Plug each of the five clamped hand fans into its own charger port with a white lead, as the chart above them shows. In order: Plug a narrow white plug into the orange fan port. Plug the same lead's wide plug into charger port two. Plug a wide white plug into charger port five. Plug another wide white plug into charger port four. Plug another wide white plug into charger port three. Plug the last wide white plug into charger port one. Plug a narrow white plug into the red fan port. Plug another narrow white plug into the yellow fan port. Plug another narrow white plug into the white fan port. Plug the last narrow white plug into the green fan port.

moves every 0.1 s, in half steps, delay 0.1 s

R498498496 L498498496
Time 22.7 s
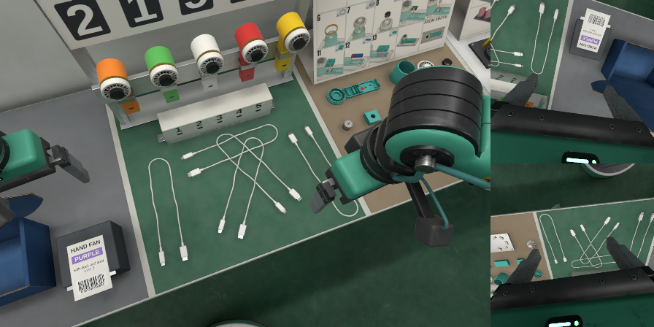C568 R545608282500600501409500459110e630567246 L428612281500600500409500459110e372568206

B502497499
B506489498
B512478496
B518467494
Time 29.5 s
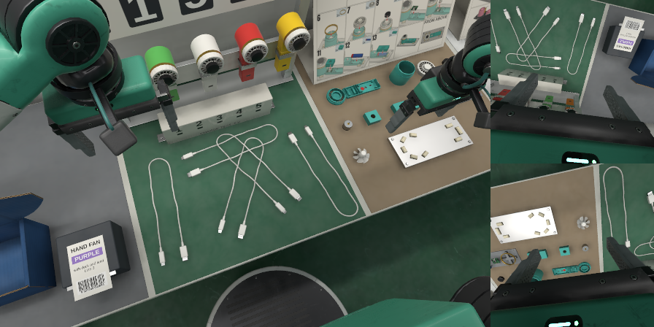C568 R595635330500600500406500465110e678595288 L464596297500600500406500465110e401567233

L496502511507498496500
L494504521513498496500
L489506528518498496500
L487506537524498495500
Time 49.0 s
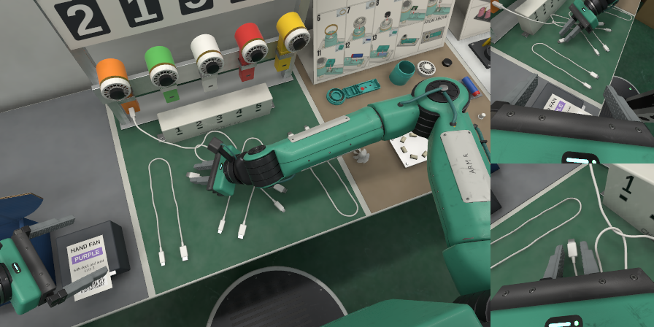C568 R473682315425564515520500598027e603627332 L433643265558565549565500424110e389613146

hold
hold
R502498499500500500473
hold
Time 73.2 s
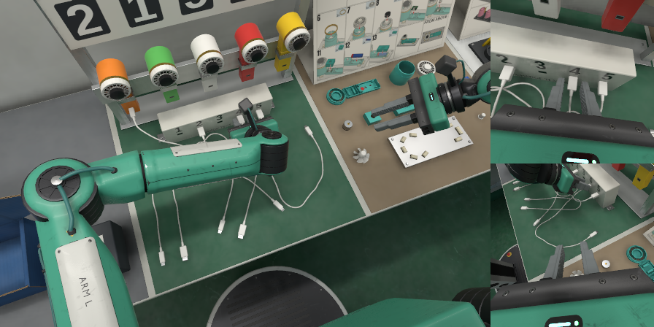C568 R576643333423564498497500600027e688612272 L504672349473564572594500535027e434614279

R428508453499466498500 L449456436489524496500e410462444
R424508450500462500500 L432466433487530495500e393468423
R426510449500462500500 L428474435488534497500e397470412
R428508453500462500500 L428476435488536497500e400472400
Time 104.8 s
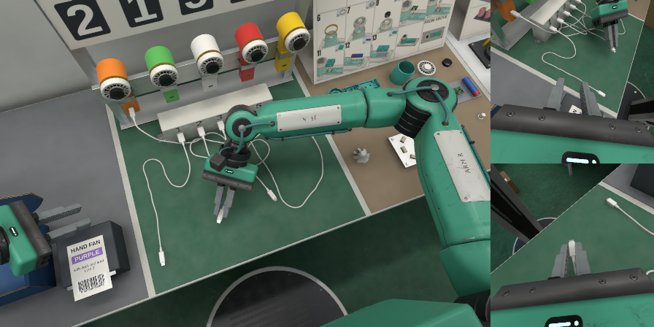C568 R492669287474565428406500534011e601626332 L428643279558564550565500424027e383612160

R507464519498538501500
R510466524500538500500
R511470528500536500500
R511476532501536502500e548466494
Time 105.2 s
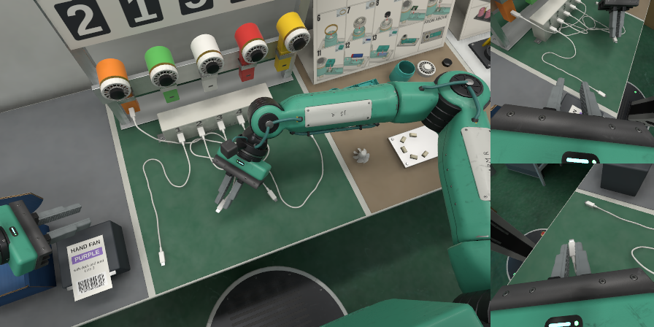C568 R493662291457564437418501557011e610622331 L428643279558564550565500424027e383612160

R512482534501538502500e549470492
R513486536500538500500e547472491
R516488537500538500500e544470490
R515492539500538500500e541472489
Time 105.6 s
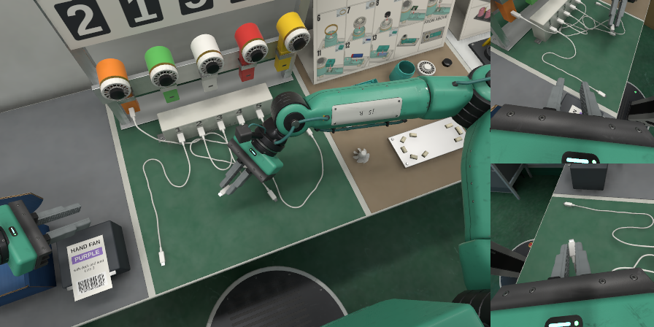C568 R495658299440564452437500578011e621615330 L428642279558564550565500424027e383612160

R515492539502538499500e537470489
R516492537502538499500e528466489
R516492537500538500500e523460489
R515492539500538500500
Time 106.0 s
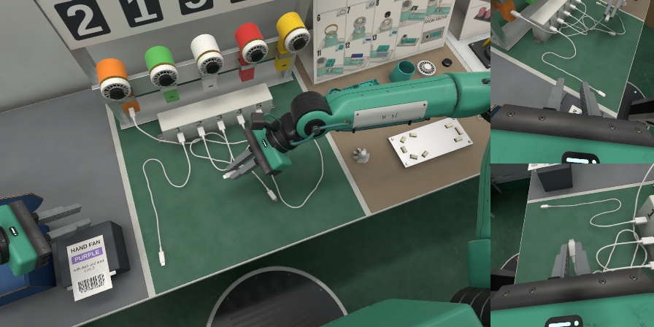C568 R498656307429564472463500593011e629608327 L428642279558564550565500424027e383612160

R515492539500538500500
R515492539500538500500
R517492539500538500500
R517492539500538500500
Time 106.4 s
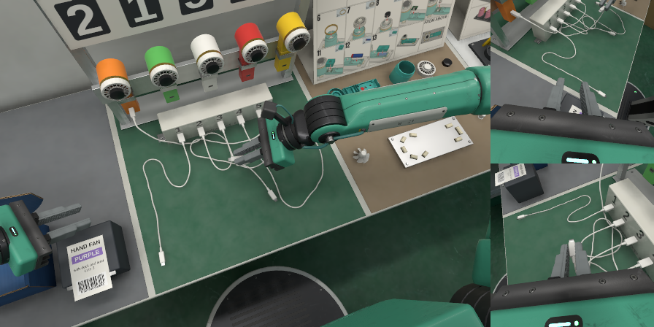C568 R501655317424564493491500600011e634598325 L428643279558564550565500424027e383612160

R517492539502538499500
R517492539502538499500
R515492539500538500500e503518501 L502498499
R515492539500538500500e499514503
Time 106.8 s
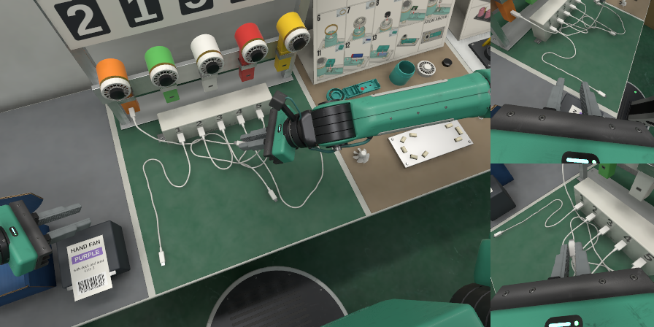C568 R504653325425564515519500598011e637600324 L428643279558564550565500424027e383612160

R517492539500538500500e495510503
R517492539500538500500
R517492539500538500500
R517492539502538499500
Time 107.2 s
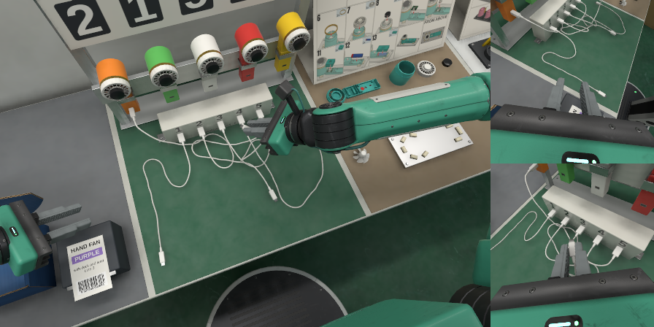C568 R507652334432564536547500588011e636602324 L428643279558564550565500424027e383612160

R517494539502538499500
R515494539500538500500e474498510
R515496539500538500500e468496511
R513496540502538499500e461498512
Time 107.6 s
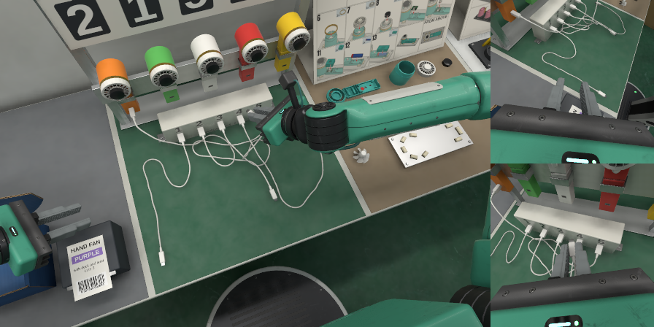C568 R510651343445564554570500571011e632603326 L428643279558564550565500424027e383612160

R510498539500538500500e460502513
R507500541500536500500e460502513
R505502542502532499500e461502512
R500506545502524499500e462504509
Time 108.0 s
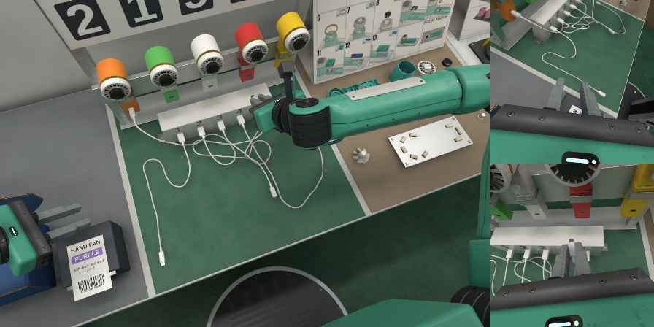C568 R512651354465564568589500546011e622603329 L428643279558564550565500424027e383612160

R496510546500518500500
R492510539500510500500
R493508528500504500500
R498504514
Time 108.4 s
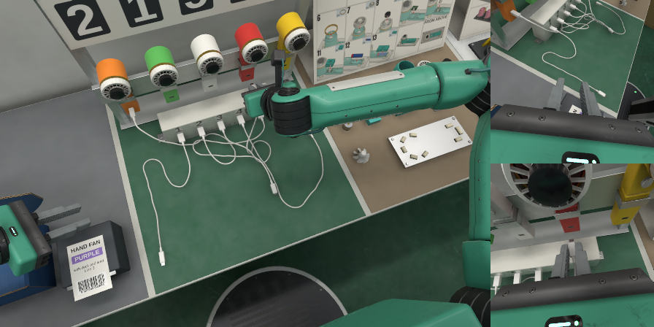C568 R510653362473565571593500536011e618604330 L428643279558564550565500424027e383612160

hold
R502498499
hold
hold
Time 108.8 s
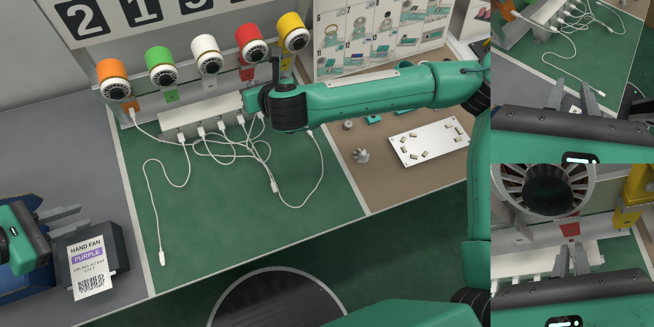C568 R510654364473565572594500535011e617605330 L428643279558564550565500424027e383612160

R500498509500502500500
R498498519
R497498517500502500500
R498498510
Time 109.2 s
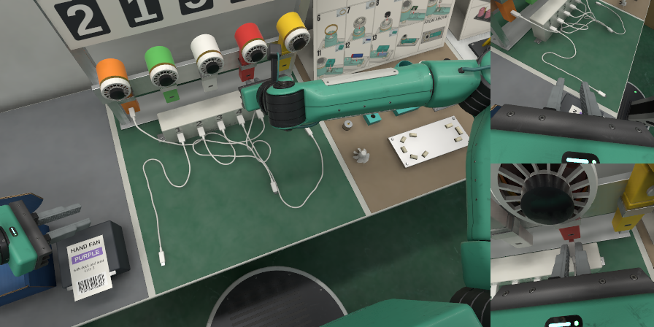C568 R509654367474565572594500534011e616605331 L428643279558564550565500424027e383612160

R499498507
R498498510
R496498515
R494498521
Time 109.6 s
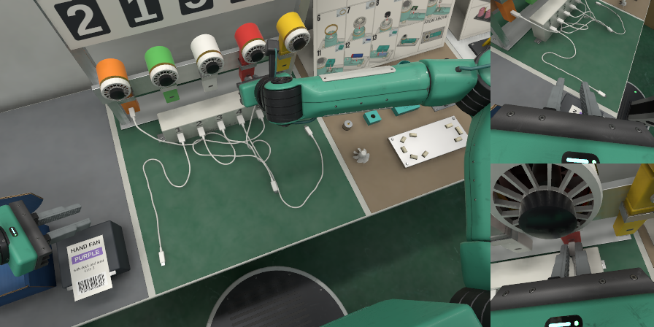C568 R509654368475565572594500534011e615605331 L428642279558564550565500424027e383612160

R496498520
R498498514504500503500
R502498504e500498500
R505498497e502494499
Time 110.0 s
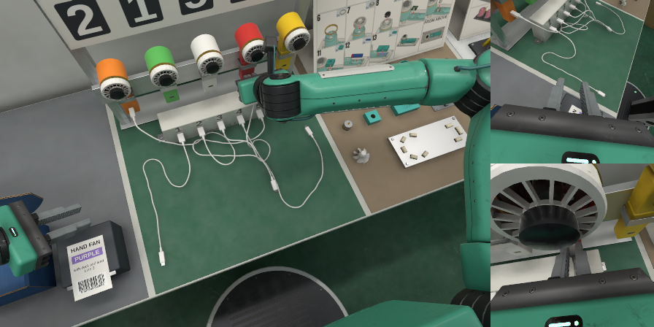C568 R508654370475566571594500534011e615606331 L428642279558564550565500424027e383612160

R505498496
hold
hold
hold
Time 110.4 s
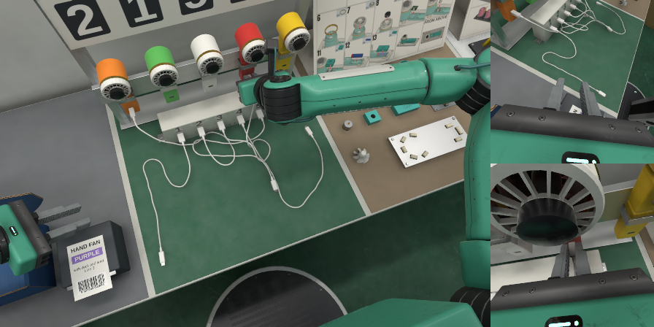C568 R508654370474564572594500534011e615605331 L428643279558564550565500424027e383612159

R503498496500500500512
hold
hold
R504498498
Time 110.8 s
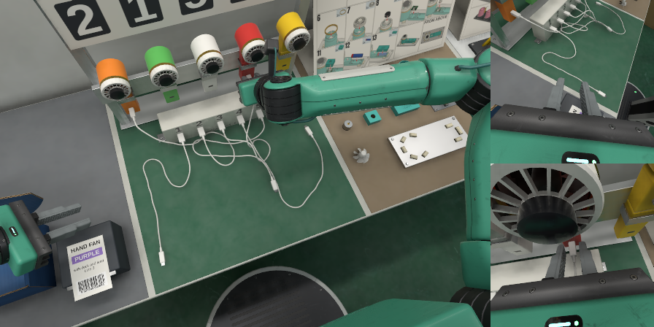C568 R508654369474564572594500534023e615605331 L428643279558564550565500424027e384612159

R505496496
R513488476497500499500
R525480455495498498500
R550482442488494495500
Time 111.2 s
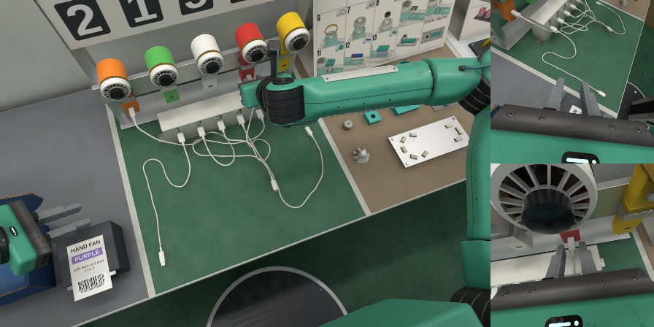C568 R510652366475566571594500534023e616604331 L428643279558564550565500424027e384612159

R572494438481490494500e572482478
R588508444481490494500e586494471
R595520454486490494500e594508465
R596526460491488495500e599512456
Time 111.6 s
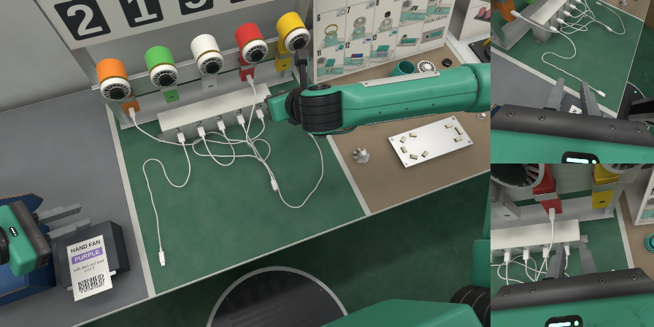C568 R526652353473574561592500540023e631602326 L428642279558564550565500424027e383612160

R594528461497488499500
R592530460506490504500
R586534462512490507500
R571544468516490510500
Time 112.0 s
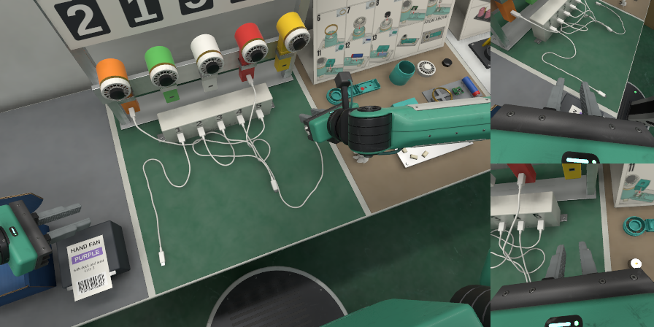C568 R546659345467573560588500548023e654606315 L428643279558564550565500424027e383612160

R551554477516490510500
R527554487510494506500
R511544495506498504500e509514491
R501526497e501506502
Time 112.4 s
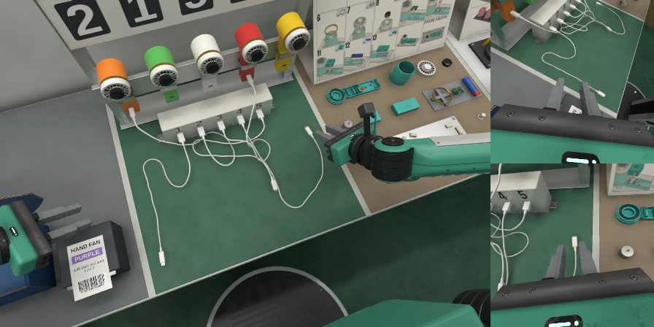C568 R555670341460565564585500553023e668615302 L429642279558564550565500424027e383612160

hold
hold
hold
R493508517500504500500
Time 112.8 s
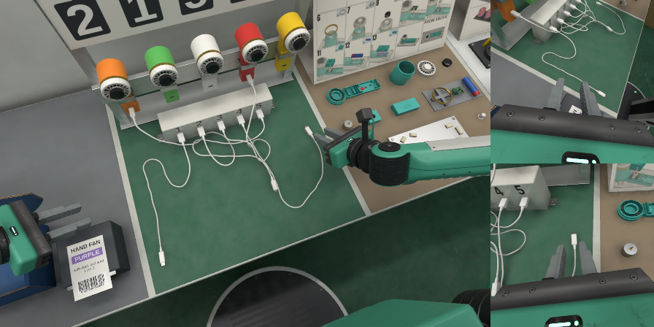C568 R555672341459564565585500553023e668616302 L428643279558564550565500424027e383612160

R484520535500508500500
R482528536500508500500
R486528527500508500500
R494528514
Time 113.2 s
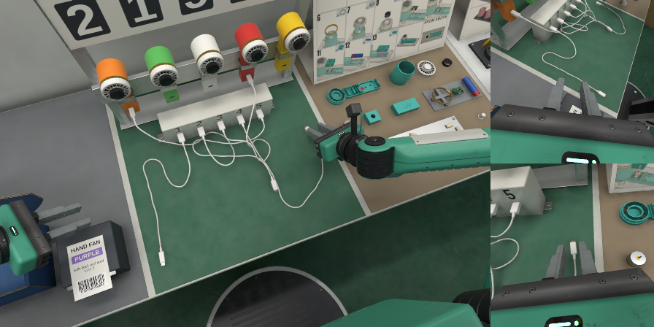C568 R552678348463564567588500548023e662619308 L428643279558564549565500424027e383612160

R496526506500502500500
R499520503
R500512500
R502506499e497496504
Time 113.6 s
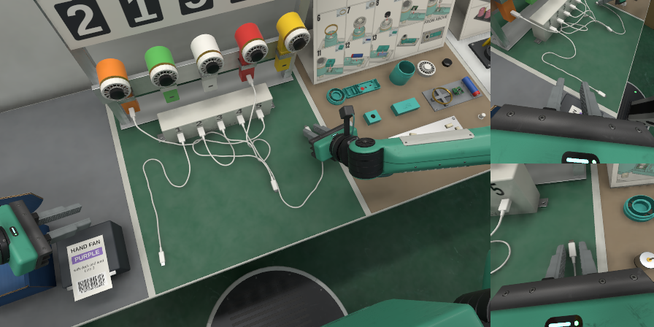C568 R551683350464565567588500547023e660621309 L428643279558564550565500424027e383612160

hold
hold
R502498499500500500477
hold
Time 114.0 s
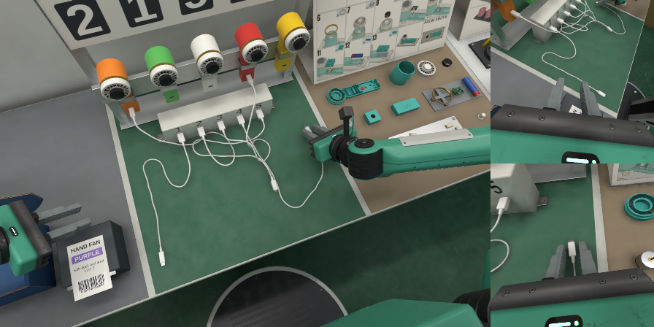C568 R551683350464565567588500547019e660621310 L428643279558564550565500424027e383612160

hold
hold
R501494497
R499478498
R500458500497502499500
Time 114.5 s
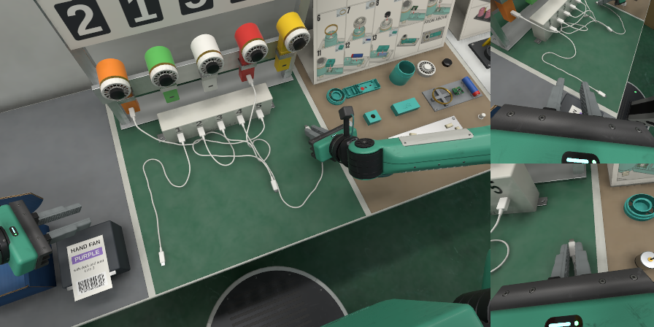C568 R551682350464565567588500547011e660620309 L428643279558564550565500424027e383612160

R502436499488504495500
R500418500482506491500e491446509 Le499498503
R497404504482506491500e486438511
R491402509485508492500e481442516
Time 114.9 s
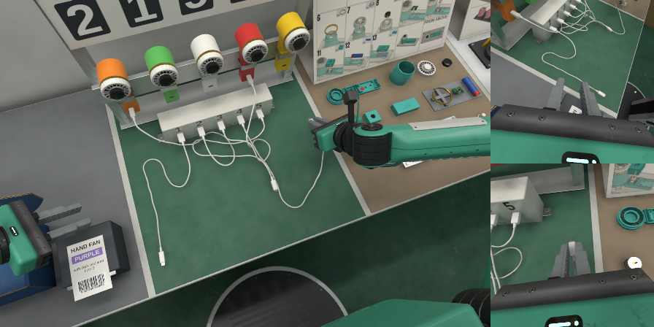C568 R551670350468571563589500545011e660613310 L429642279558564550565500424027e383612160

R473414527492508497500e459456526
R455432544503508501500e446468535
R447464559511508504500e439486539
R446492567519508506500e442506537
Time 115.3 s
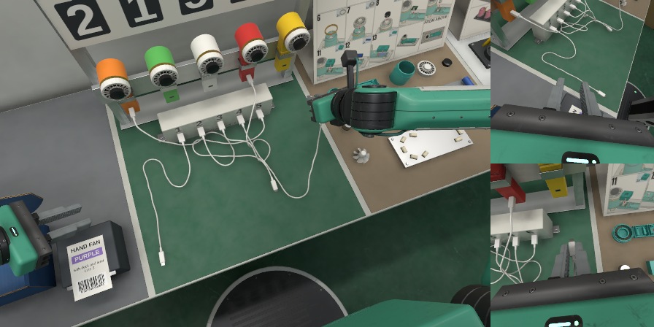C568 R545651355474575561592500540011e652603315 L428643279558564550565500424027e383612160

R457510563520506508500e456518528
R473516553517504507500e471520519
R484514541
R490512529
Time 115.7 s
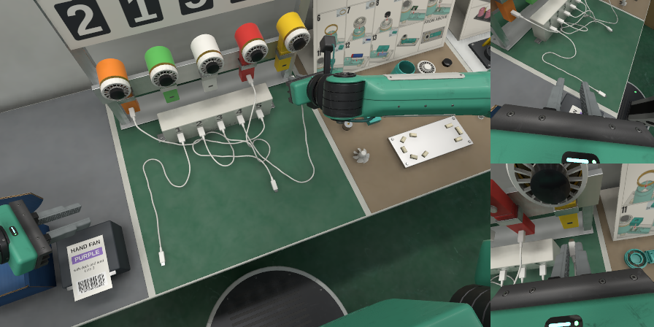C568 R535652369474566570594500535011e642605321 L428643279558564550565500424027e383612160

R496504515503500501500
R502500504
hold
hold
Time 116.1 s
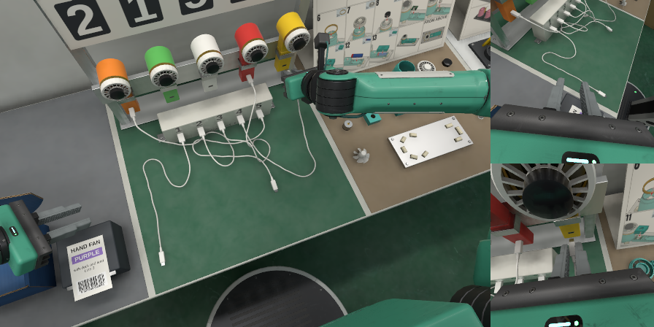C568 R533653374473564572594500535011e640606322 L428643279558564550565500424027e383612160

hold
hold
hold
R501500497
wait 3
R499498507
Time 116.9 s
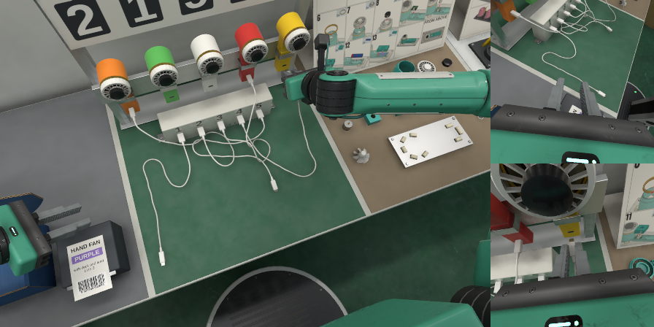C568 R533654373473564572594500535011e640606323 L428643279558564550565500424027e383612160

R497498517
R496498515
R498498510
R499498507
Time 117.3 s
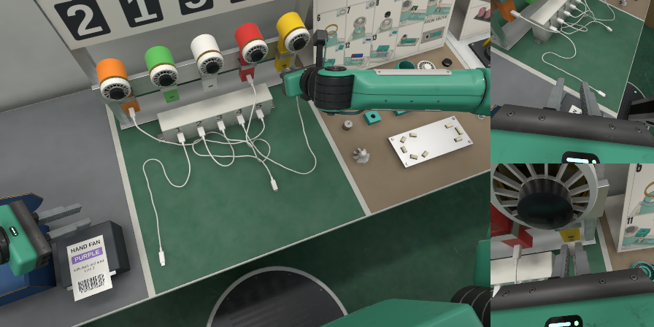C568 R532654376473564572594500535011e639607323 L428643279558564550565500424027e383612160

R498498510
R496498515
R495498522
R494498521
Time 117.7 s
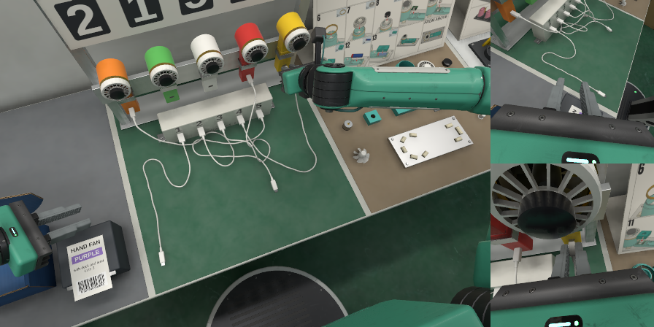C568 R532654377474565571594500535011e638607323 L429642279558564550565500424027e383612160

hold
R500498504
R503498496e504496498
R505498496
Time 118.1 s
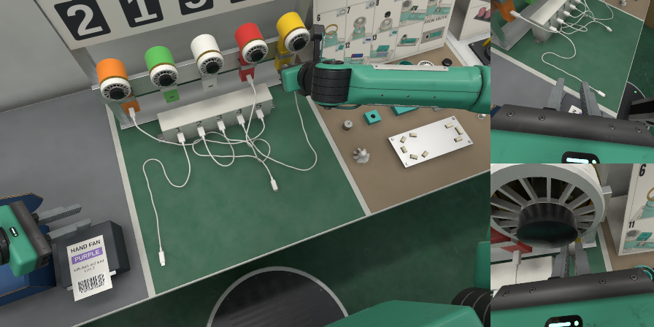C568 R532654378474565571594500535011e638607324 L428642279558564550565500424027e383612160

hold
hold
hold
R503498496500500500512
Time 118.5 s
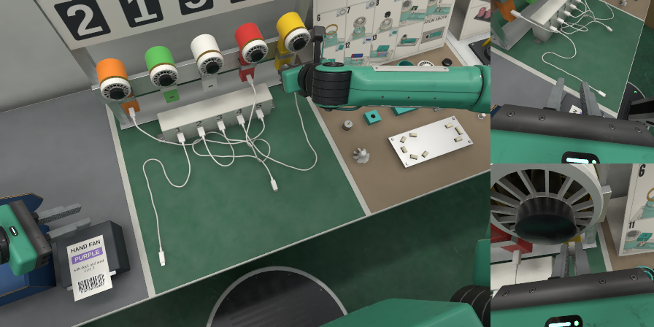C568 R532654378473564572594500535011e638606324 L428643279558564550565500424027e383612159

hold
hold
hold
R503496496500500500504 L504498500500502500503
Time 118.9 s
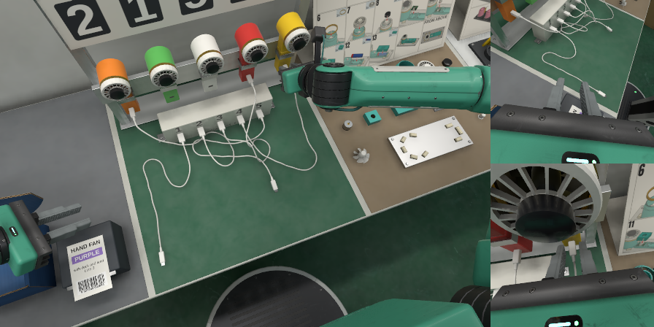C568 R532654378473564572594500535023e638606323 L428642279558564550565500424027e384612159

R509488478500496500500 L523502506497508504500
R519478457500490500500 L545504516495516507500
R528474448500478500500 L562504521494526510500
R535478449499468503500 L569506522493530512500
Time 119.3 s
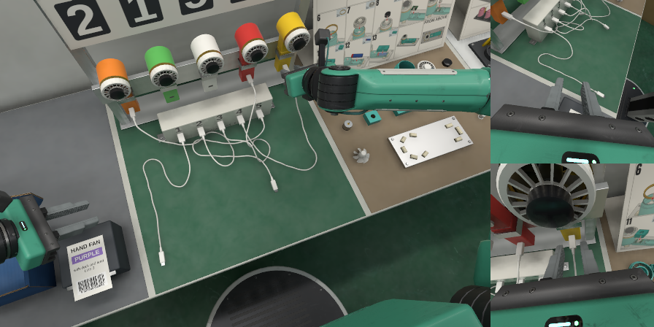C568 R534651373471564571592500538027e642605321 L433643281560567544560500420030e382610165

R539484452499464503500e579494448 L571506523494532514500
R542486455500462500500 L571506523494534514500
R544486458500462500500 L570508524495534513500
R547490459498462501500 L570508524495534513500e510462611
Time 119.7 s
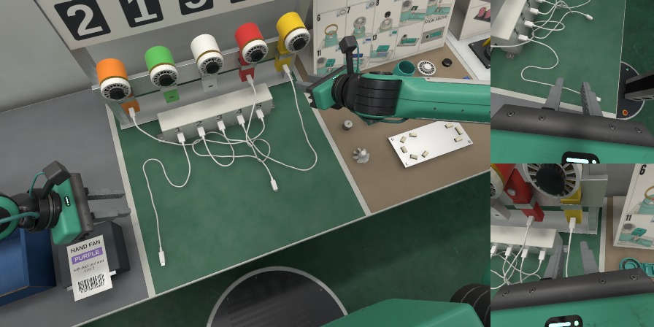C568 R542648363453564561579500561027e659604311 L448645286561575525538500408030e380602186

R547492459498460501500 L572508525497534512500e515462608
R548492461500462500500 L572506525498534510500e525466610
R548492461500462500500 L571508523498534510500
R547492459498462501500 L571508523500536509500
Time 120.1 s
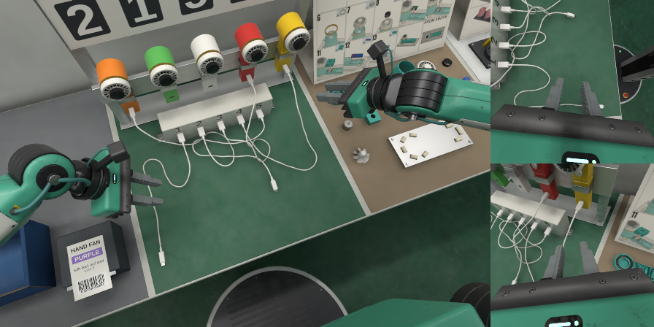C568 R552646354438564545559500581027e674606296 L464647292558581507513500401030e383594210

R548492461500462500500 L572506525502536508500
R548492461500462500500 L572506525501536506500
R547492459500462500500 L572508525502536504500e553492599
R547492459500462500500 L572508525501536502500e557494594
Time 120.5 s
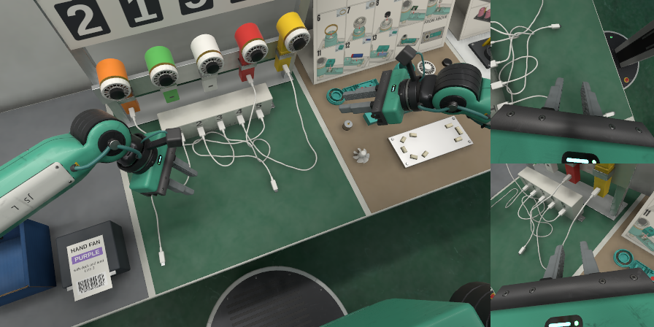C568 R563645346428564525533500594027e683609283 L480649298553585491485499401030e391591233

R544492463500464500500 L572508525501536502500
R542492464500466500500 L572508525502536499500
R539494465500474500500 L571508523501536497500
R532494471500486500500 L570508524501536497500e572514579
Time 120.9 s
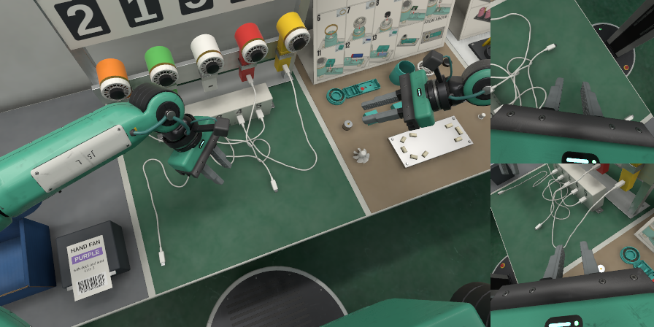C568 R573643338423564505507500600027e687612275 L497651305547585477458500409030e404591253

R520496481499494498500 L570508526498536496500e576516574
L570512524498536496500e582524571
L565526524498536496500e583532566
L559540520497534495500e580544559
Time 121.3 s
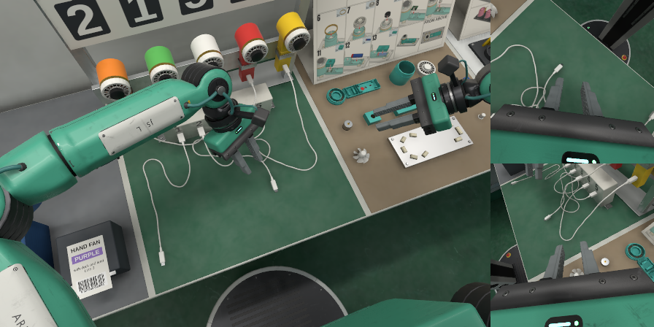C568 R578643334423564500500500600027e689613271 L513654311541584464434500425030e421595269

L542560513498526496500e564548544
L523572506499518498500e545546529
L509564500
L501548497500502500500
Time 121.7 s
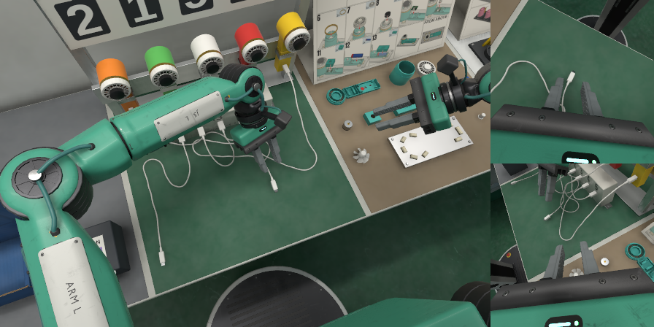C568 R578643334424564500500500600027e689612271 L522666314534582454420500441030e435604279

R498496496 L497524499
hold
hold
hold
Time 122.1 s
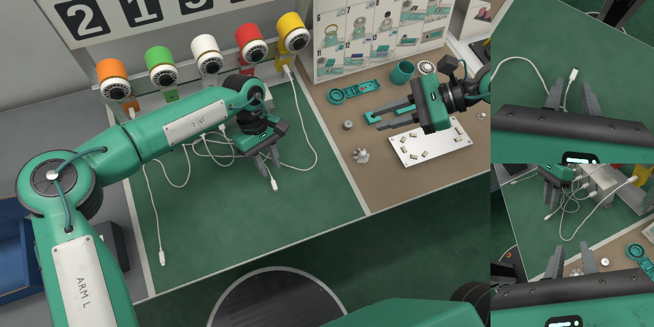C568 R578643334424564500500500600027e689613271 L523673315533582453419500441030e436608280

hold
L498498496
R496498497 L496498495
hold
L496498497
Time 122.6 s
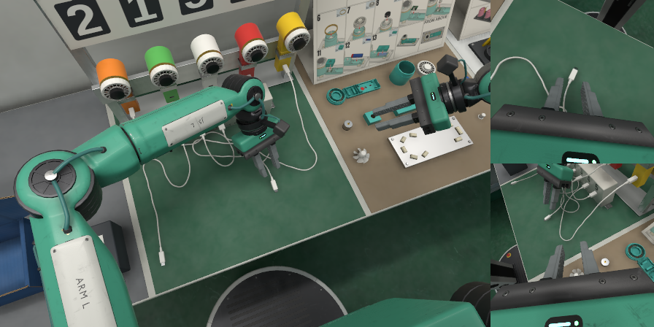C568 R578643334424564500500500600027e689613271 L522673314534582454419500441030e435608279

hold
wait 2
Le497520499
Re499498503 Le495546498
Le493564495
